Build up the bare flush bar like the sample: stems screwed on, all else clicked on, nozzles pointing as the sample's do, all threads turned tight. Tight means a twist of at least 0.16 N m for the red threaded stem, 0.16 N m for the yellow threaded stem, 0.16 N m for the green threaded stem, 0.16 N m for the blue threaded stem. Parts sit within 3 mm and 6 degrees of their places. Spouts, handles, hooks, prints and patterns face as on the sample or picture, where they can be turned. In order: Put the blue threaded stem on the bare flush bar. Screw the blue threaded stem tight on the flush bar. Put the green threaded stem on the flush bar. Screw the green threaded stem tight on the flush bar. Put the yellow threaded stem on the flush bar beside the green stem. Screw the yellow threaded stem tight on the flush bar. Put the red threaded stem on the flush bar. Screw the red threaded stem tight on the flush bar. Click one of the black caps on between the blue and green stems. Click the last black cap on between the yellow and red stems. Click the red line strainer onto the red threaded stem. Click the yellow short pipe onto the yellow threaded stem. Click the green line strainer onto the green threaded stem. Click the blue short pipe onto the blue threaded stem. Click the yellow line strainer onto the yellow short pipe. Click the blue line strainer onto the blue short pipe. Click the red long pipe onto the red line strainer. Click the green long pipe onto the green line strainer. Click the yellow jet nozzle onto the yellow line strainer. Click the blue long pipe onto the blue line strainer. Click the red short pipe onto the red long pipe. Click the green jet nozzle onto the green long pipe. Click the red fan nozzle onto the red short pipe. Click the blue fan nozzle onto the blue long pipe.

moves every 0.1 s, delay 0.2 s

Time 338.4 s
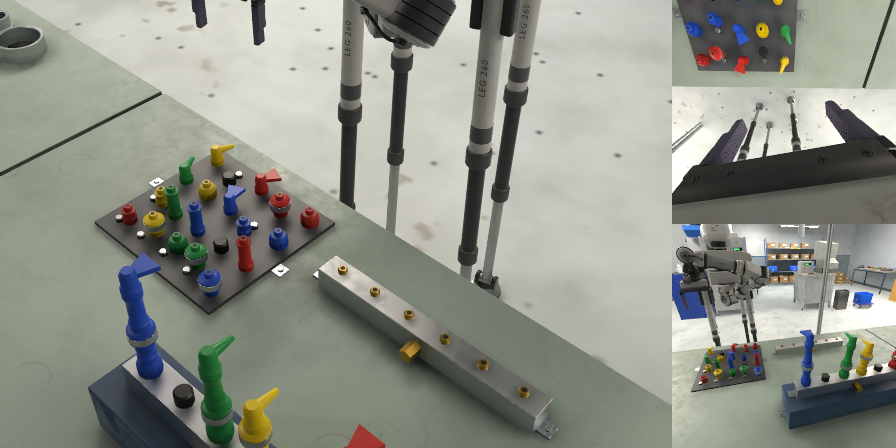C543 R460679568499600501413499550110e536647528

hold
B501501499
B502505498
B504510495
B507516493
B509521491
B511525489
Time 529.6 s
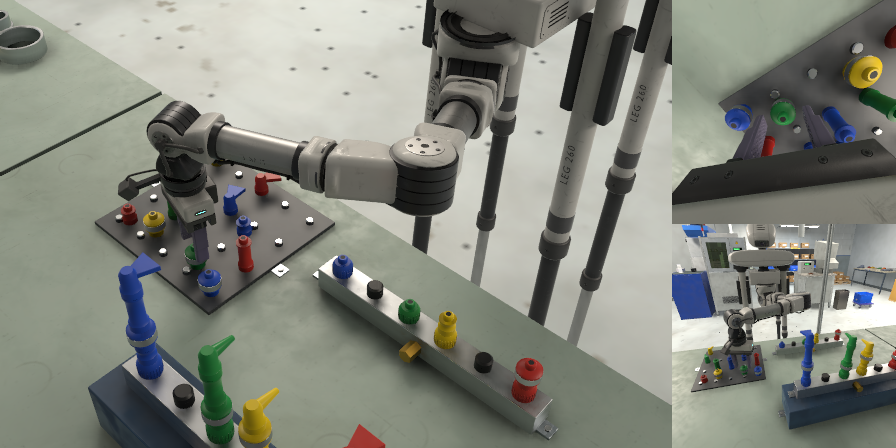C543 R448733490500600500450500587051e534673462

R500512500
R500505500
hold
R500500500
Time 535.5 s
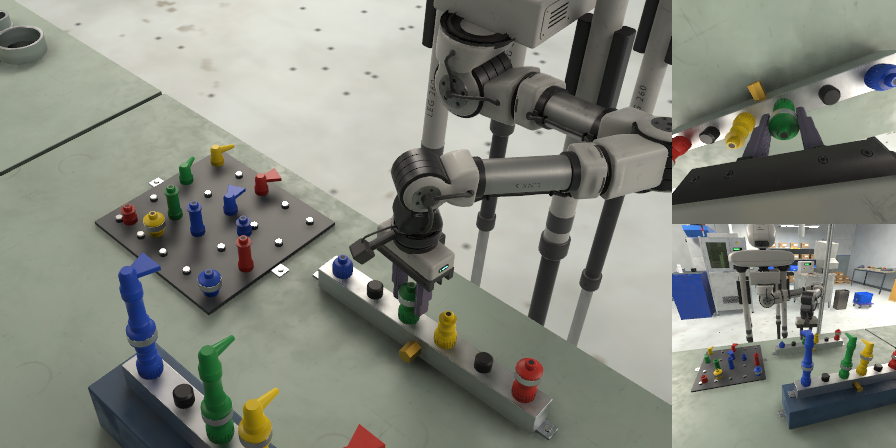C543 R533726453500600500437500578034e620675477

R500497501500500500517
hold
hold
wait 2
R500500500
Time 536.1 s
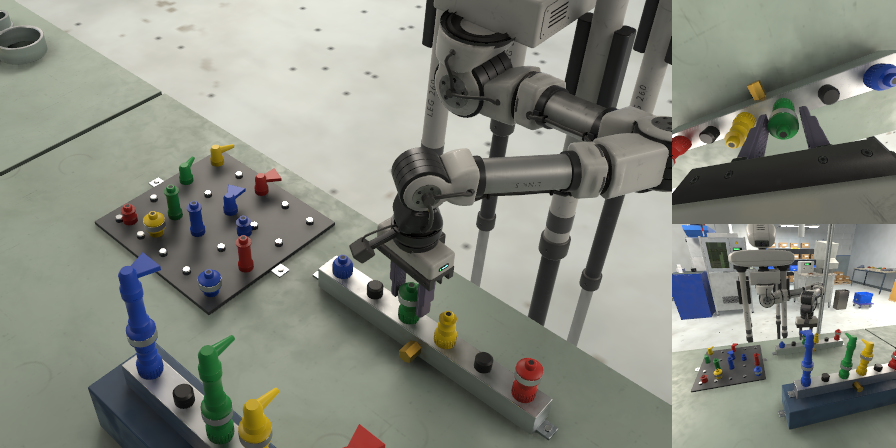C543 R533725454500600500437500578050e620674477

R500495500
R500486500
R499476500
R499469501
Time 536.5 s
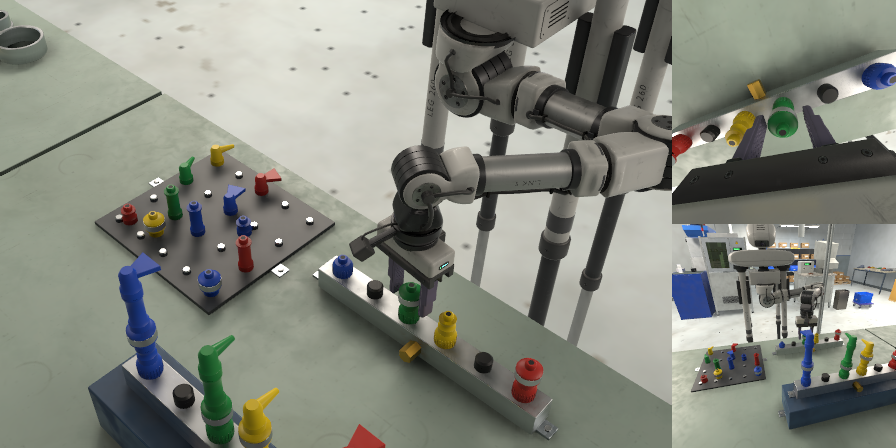C543 R533724454500600500437500578051e620674477

R494470506500501500500
R484478513
R474488520500501500490
R466496527500501500500e474486487
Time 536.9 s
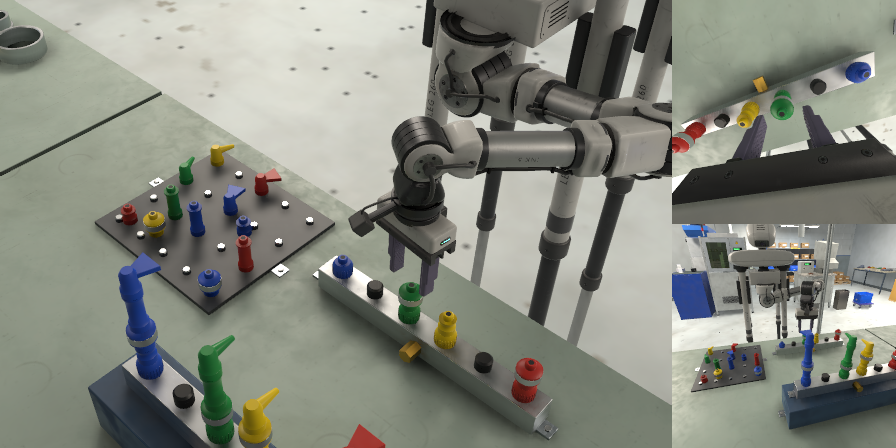C543 R532712455500600500438500578051e618668477

R462503532500502500500e469487485
R461508534
R461510533500502500500
R461512532
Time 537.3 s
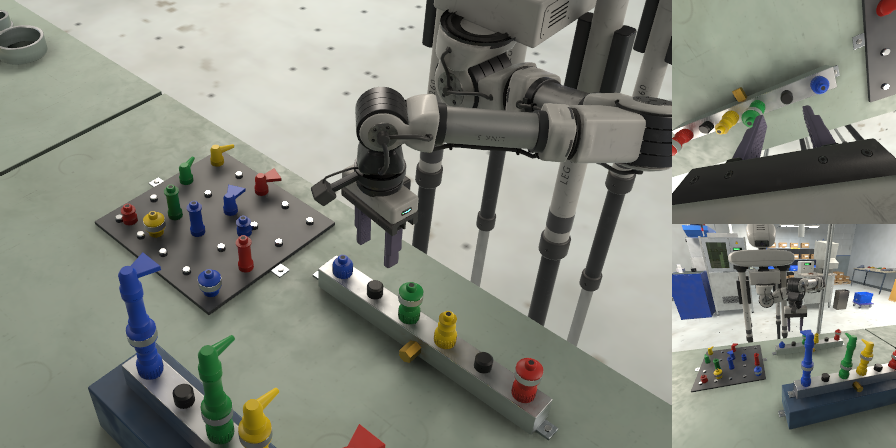C543 R519710466500600500439500580047e607662471

R461513532500502500500
R461514532500502501500
R461514532500502501500e454495491
R462515532
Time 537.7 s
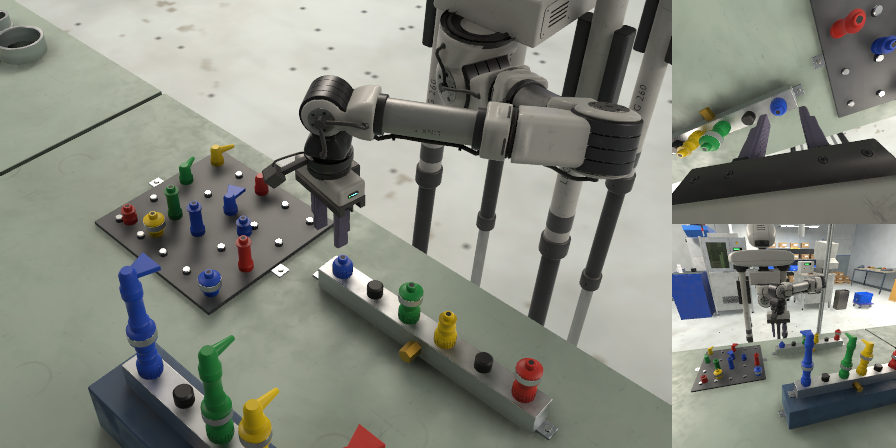C543 R502715480501600500441501581041e590660464

R462515532500502500500
R461515532
R462516531500501501500
R464517530500502501500
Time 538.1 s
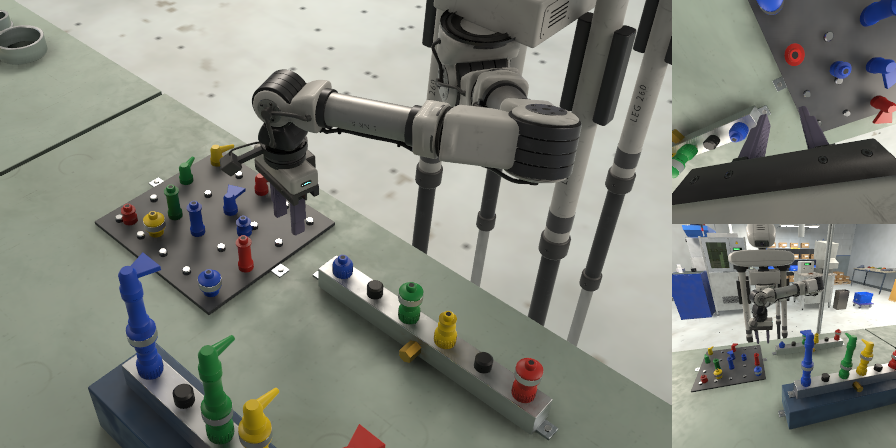C543 R487720492501600500443501582041e568659461

R469516526
R478514519
R488509511
R495504504
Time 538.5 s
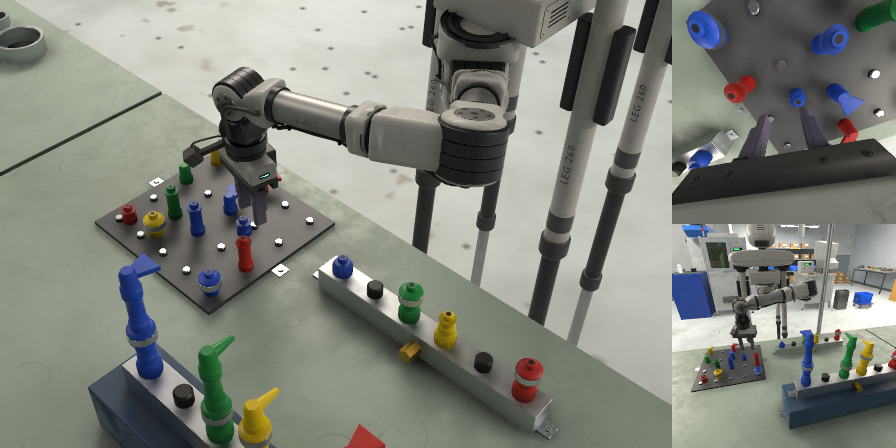C543 R471727505501600499445501584041e547661462

hold
hold
hold
R500507500
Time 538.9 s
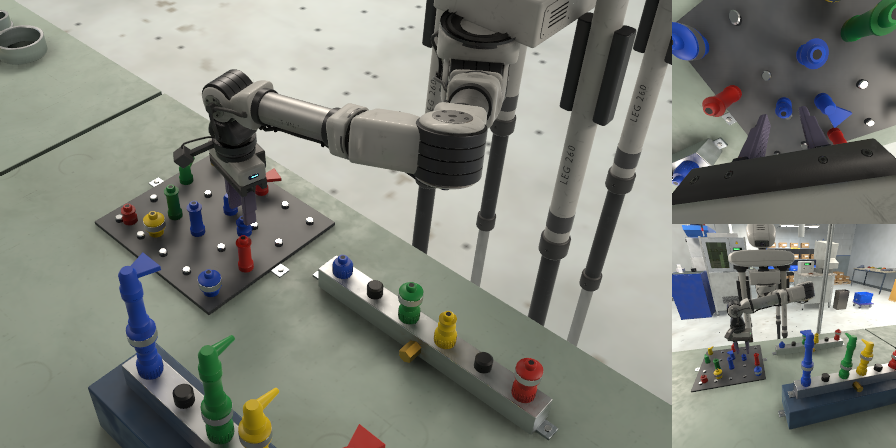C543 R466731509500600500445500584041e542662463

R499514501500501500500
R499518501
R500518500
R500515500
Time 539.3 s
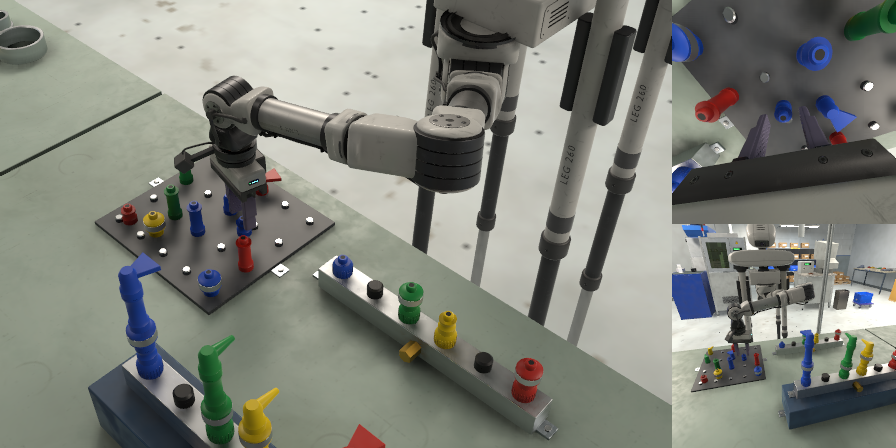C543 R466735509500600500446500584041e542663462

R500510500
R500505500
hold
hold
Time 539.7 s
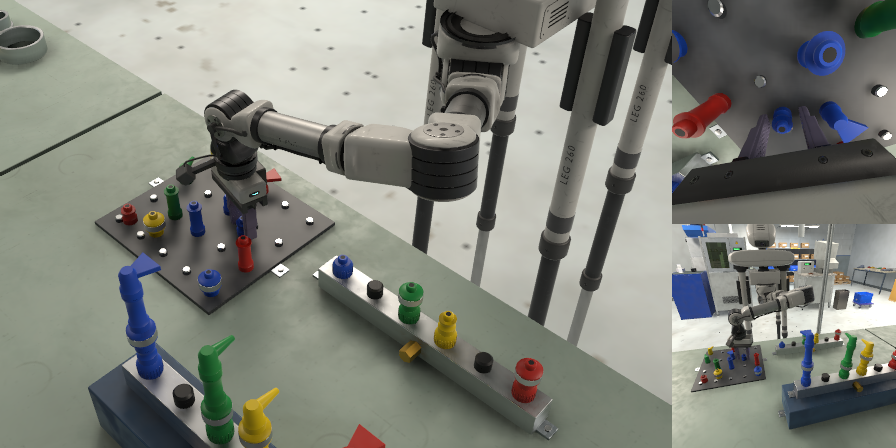C543 R466740509500600500446500584041e541667462

R500500500500500500460
R500500500500500500460
R500500500500500500460
hold
R500500500500500500467
hold
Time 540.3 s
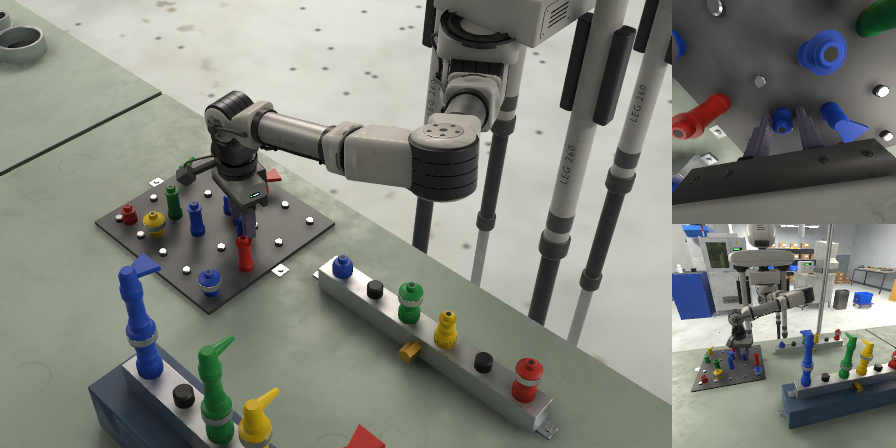C543 R466740509500600500446500584026e541667462

R500498500
R500490499
R502481498
R511474491
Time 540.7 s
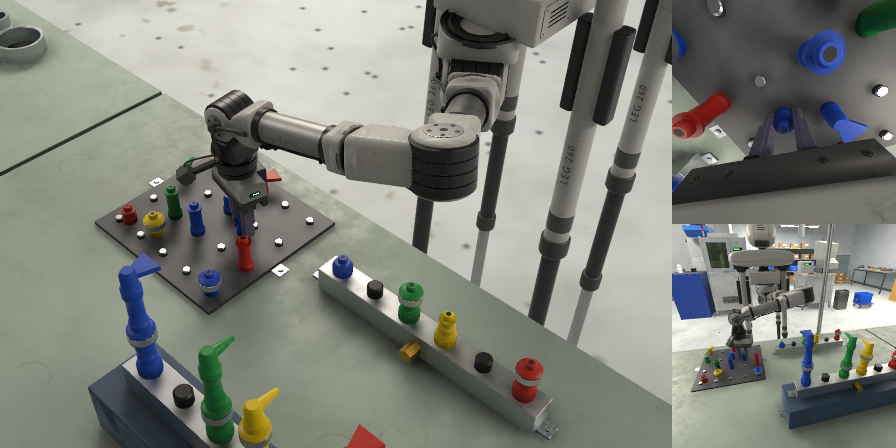C543 R466740509500600500446500584024e541667462

R522471484500499500500
R530471477
R535472473
R537474472
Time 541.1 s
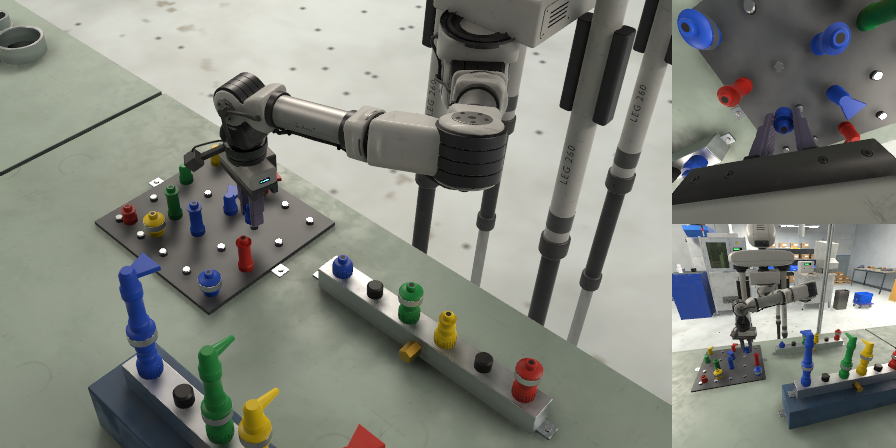C543 R472728504500600500445500584024e548662461

R538476471
R539477471501499499500
R539477470e550496509
R538479470
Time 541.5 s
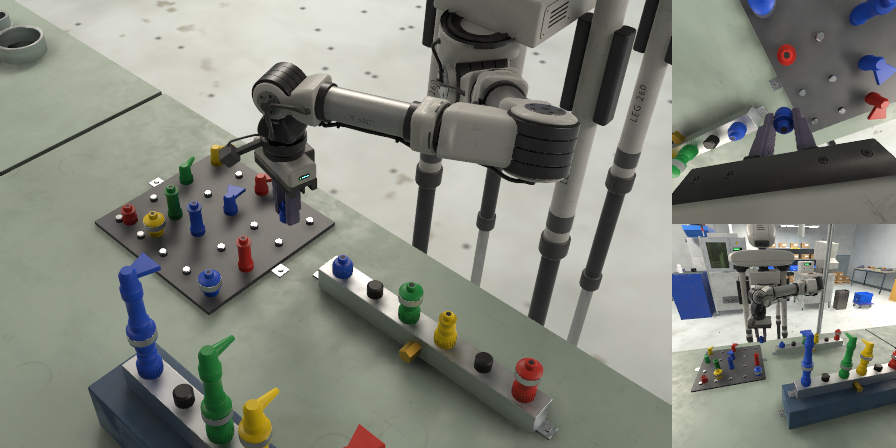C543 R488717492499600500445500584024e570658461

R537482472
R529489478
R520496485
R510499492
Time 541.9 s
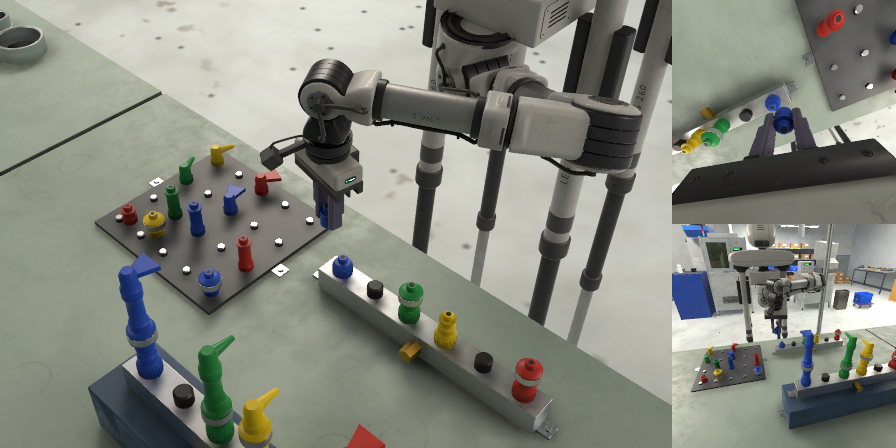C543 R503709481500600500445500583024e591658466

R503500497
hold
hold
R499509501
R499518502
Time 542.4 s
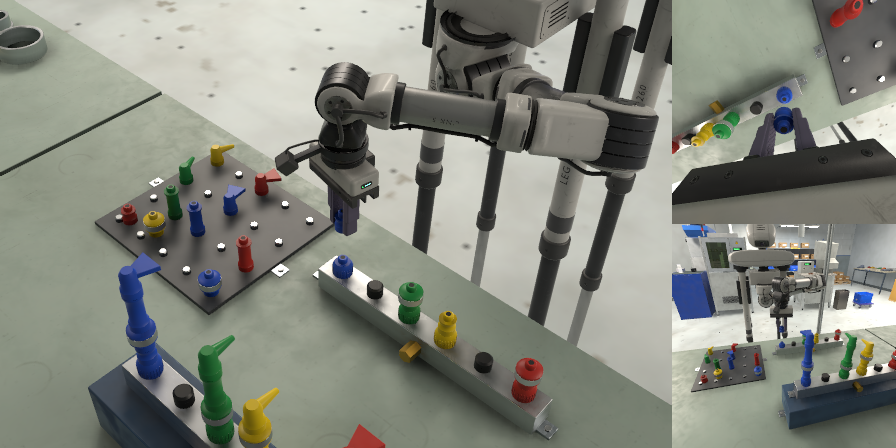C543 R509708477500600500445500583024e597660467

R499526502
R500530501
R500526500
R500518500
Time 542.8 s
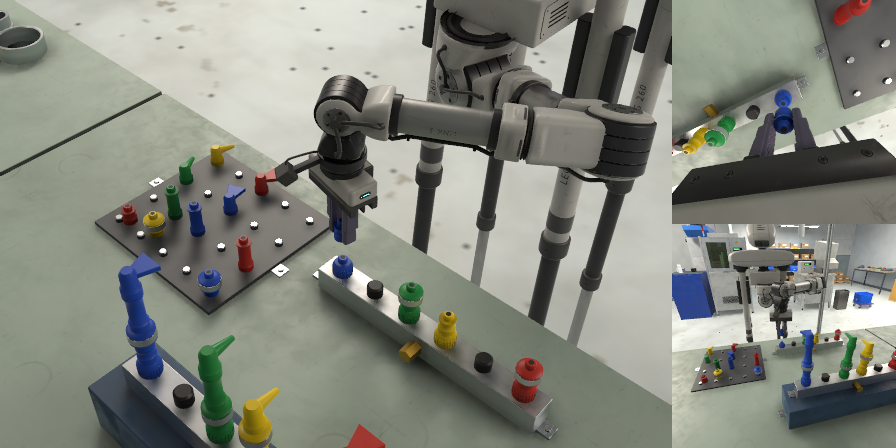C543 R508715477500600500445500583024e597663466

R500512500
R500510500
R500510500
R500512501
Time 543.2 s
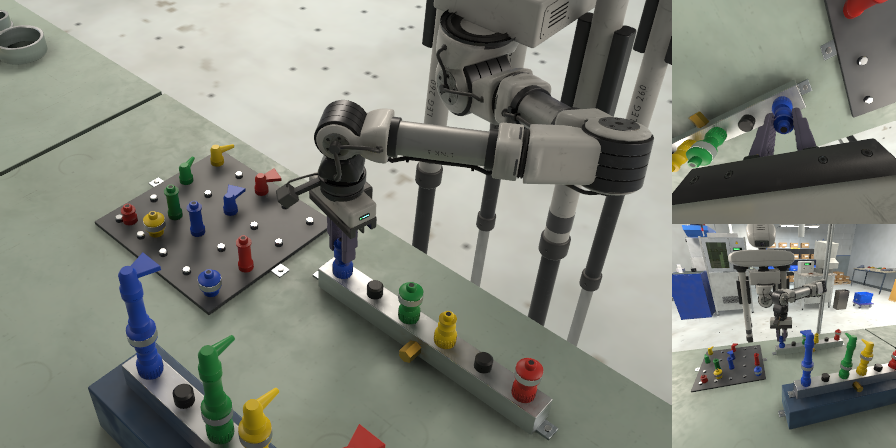C543 R508724477500600500445500583024e597667465

R500516501e501505499
R500516502e500504499
R500516502
hold
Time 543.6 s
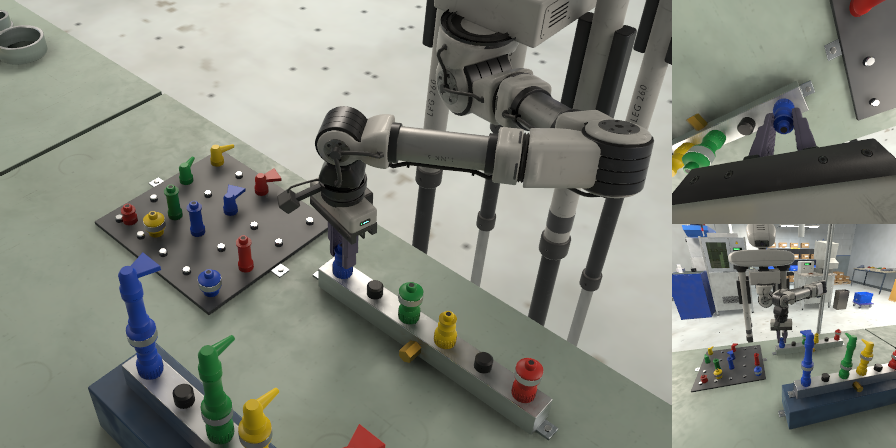C543 R508726477500600499444501583024e598668465

hold
R500511502
R500506502
R500501502
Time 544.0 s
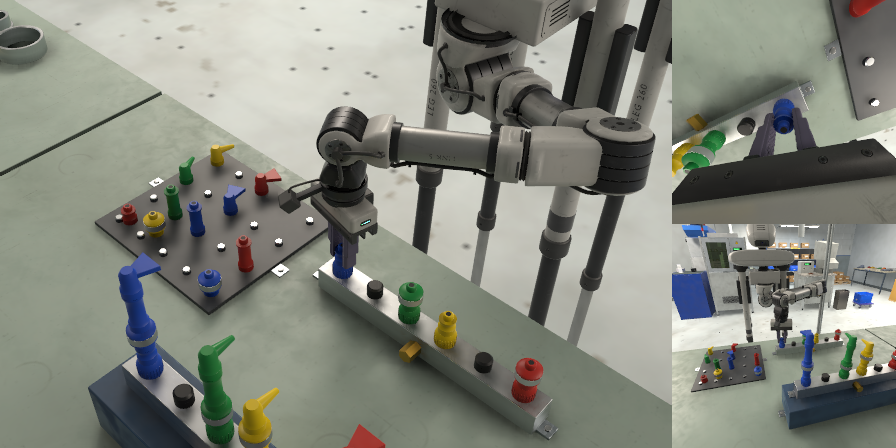C543 R508726477499600499444500583024e597667465

R500498502
R500497502
hold
hold
R500497502500500499517
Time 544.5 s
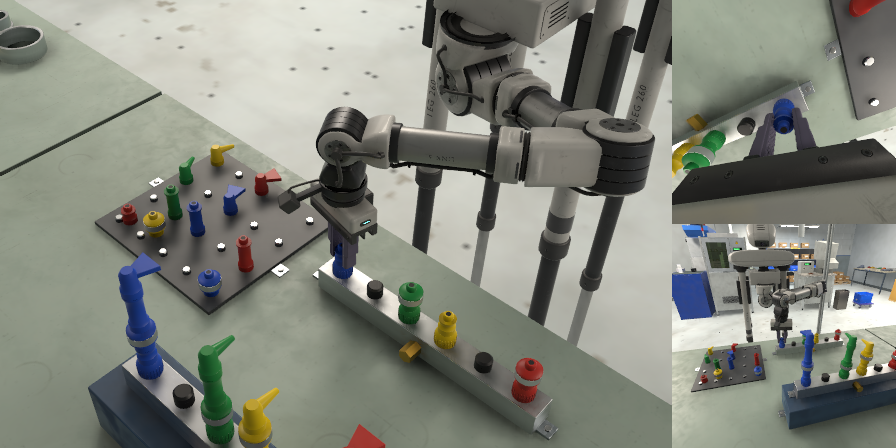C543 R508726477500600500444500583024e598667465

hold
hold
hold
hold
hold
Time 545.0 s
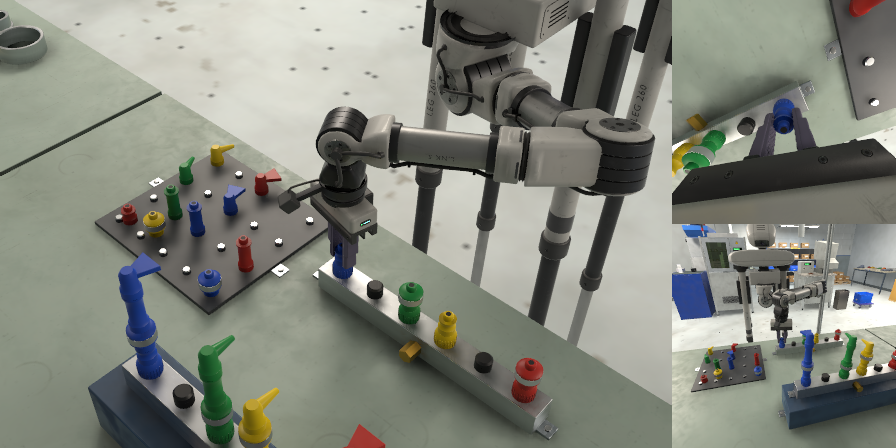C543 R508726477500600500444500583026e598667465

R500495499
R500486499
R498476500
R496468502
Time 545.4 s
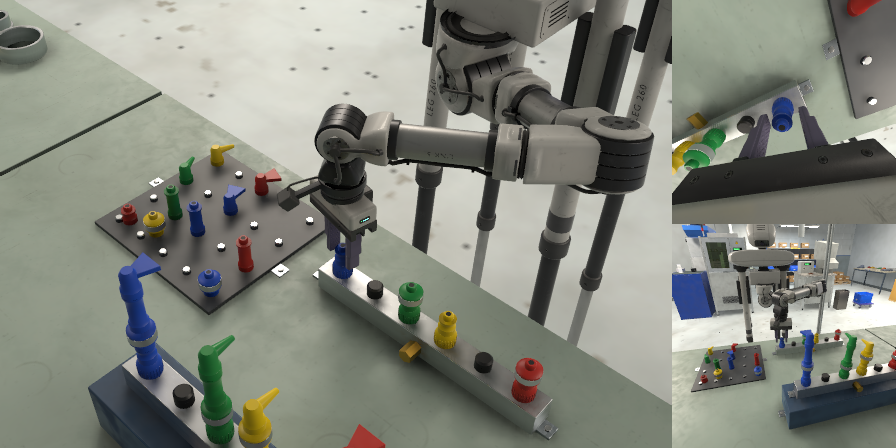C543 R508725477500600500444500583041e597666465

R489467505
R479473508
R469482512500501500510
R461491515
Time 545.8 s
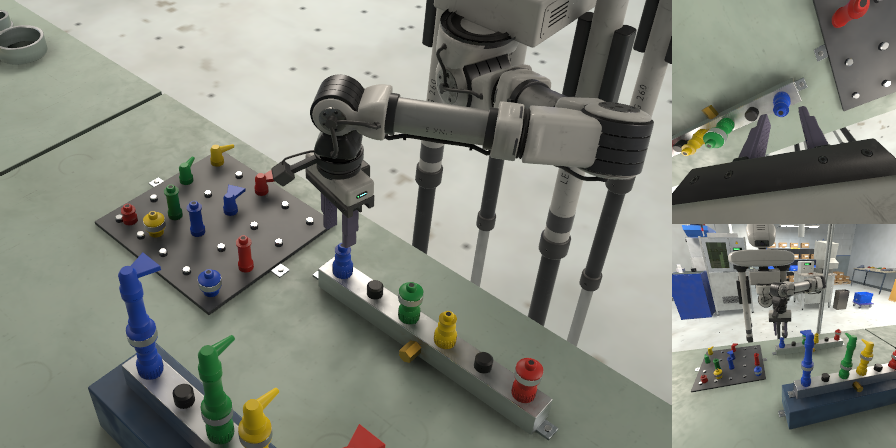C543 R506712478500600500444501583041e595660466

R456499518e453490494
R454505519e448502492
R453509519500501501500e446514491
R452512519e447513495
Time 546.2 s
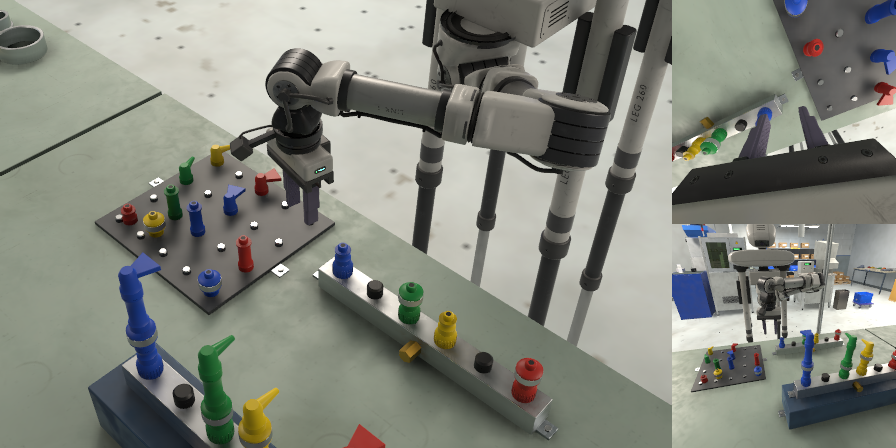C543 R490707484501600500445501584041e577655463

R453513519
R454514519
R454515519500501501500
R454516518
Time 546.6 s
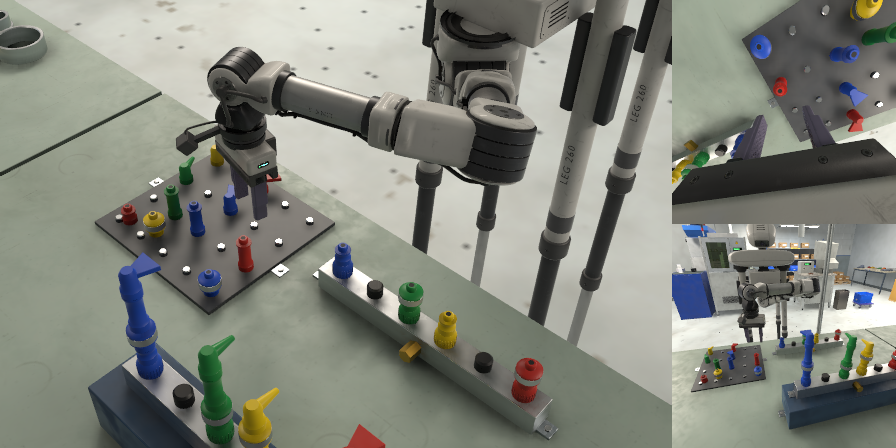C543 R470712492500600500446500584051e554659461

R454516518
R454516518
R455517518500501501500
R457518517
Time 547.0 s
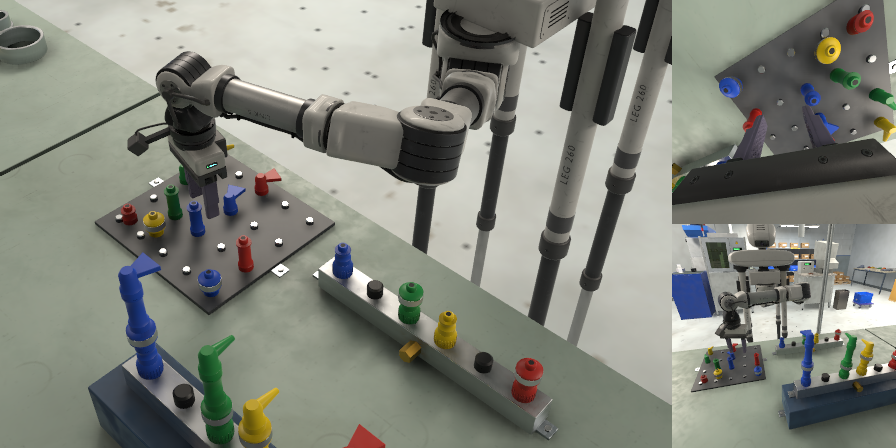C543 R453717499500600500447500585051e533662466

R464516515499501500500
R474514510
R485510505
R494505501500500501500
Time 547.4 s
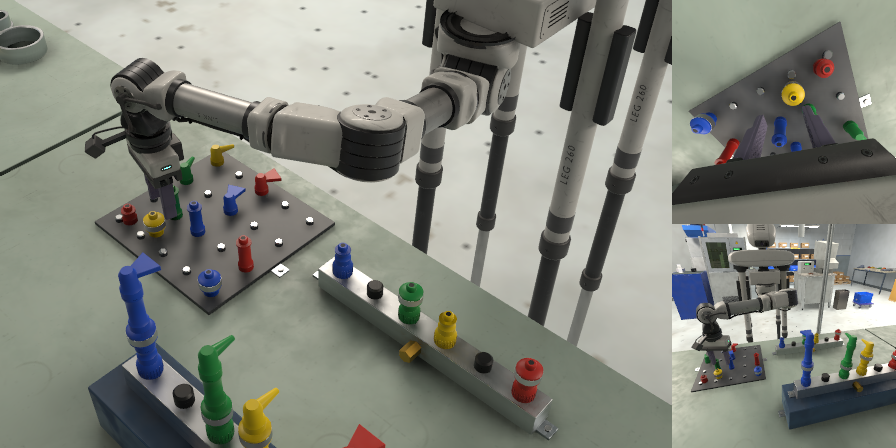C543 R432726508501600500448500585051e515667474

hold
hold
hold
R500508500
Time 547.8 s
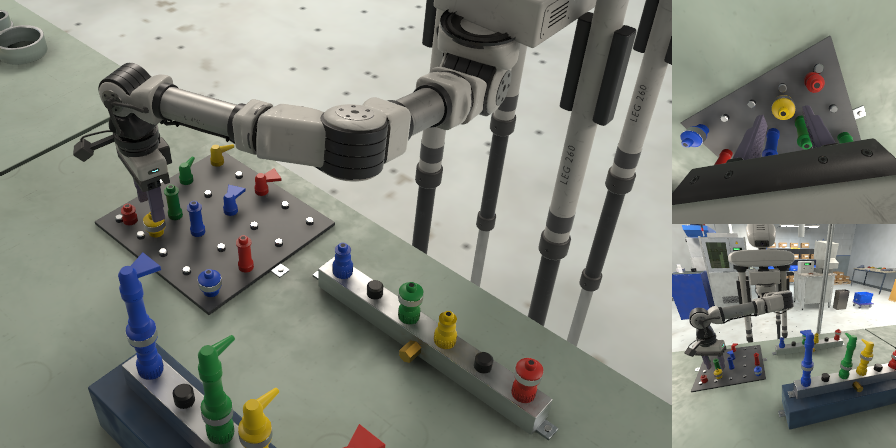C543 R428728509500600500448500585051e511669476

R499518500
R499524500
R500524500
R500519500
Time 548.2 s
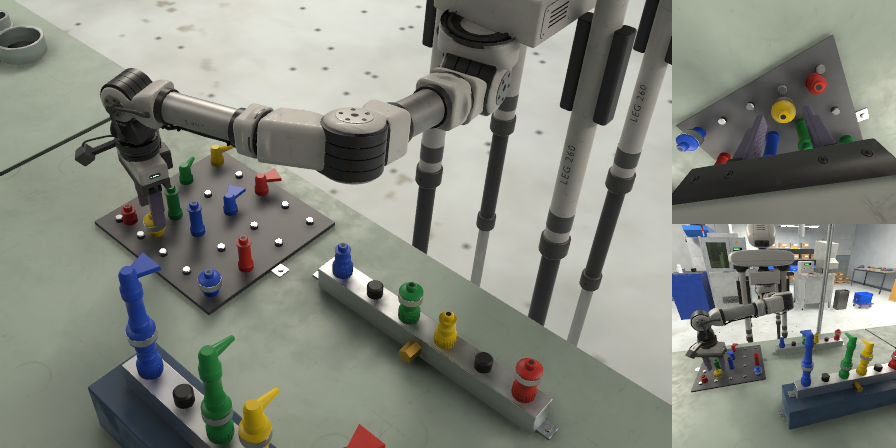C543 R428732509500600500448500585051e511671475

R500512500
R500505500
hold
hold
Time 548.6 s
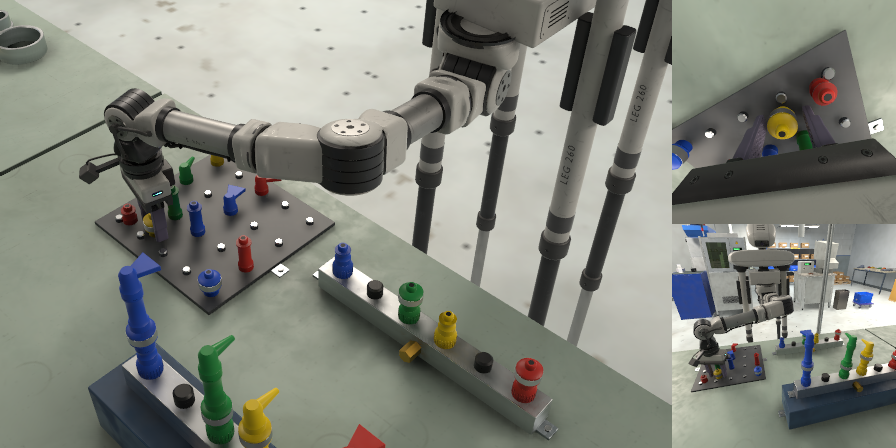C543 R428740509500600500448500585051e510675475

R500500500500500500460
R500500500500500500460
R500500500500500500460
hold
R500500500500500500460
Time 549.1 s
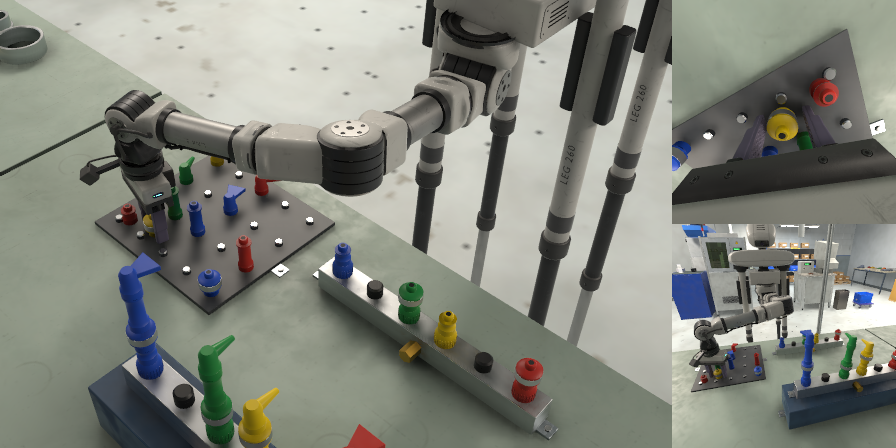C543 R428740509500600500448500585051e510675475

hold
R500495500
R500485500
R506475496500499500500
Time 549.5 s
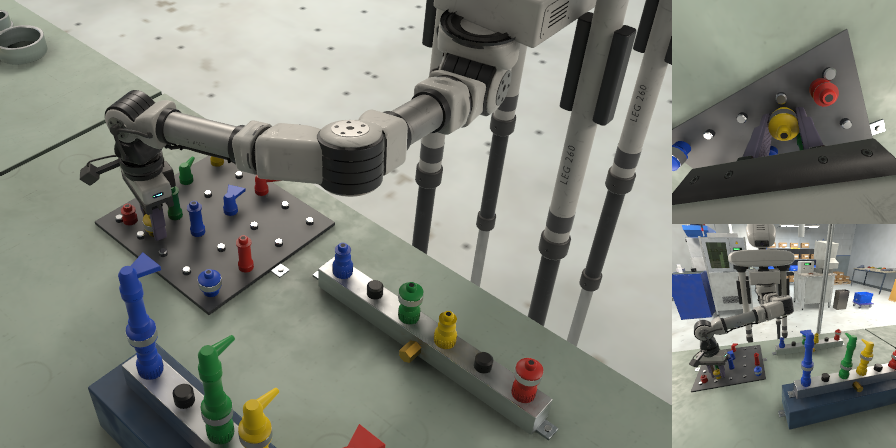C543 R428740509500600500448500585034e510675475

R516469491500498500500
R527469485500497500500
R536472479500496500500
R542477476501496499500
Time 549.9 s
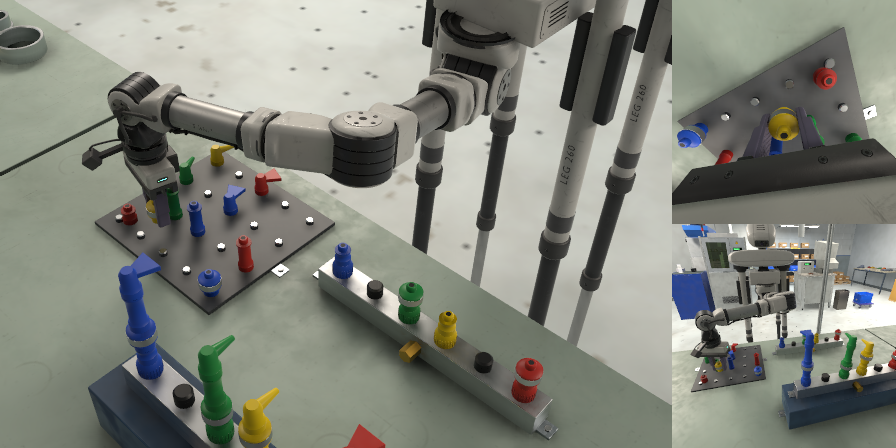C543 R431731507500600500447500585034e514670473

R544481474501496499500
R545484474500496500500
R546485474500496500500
R546486473500496499500
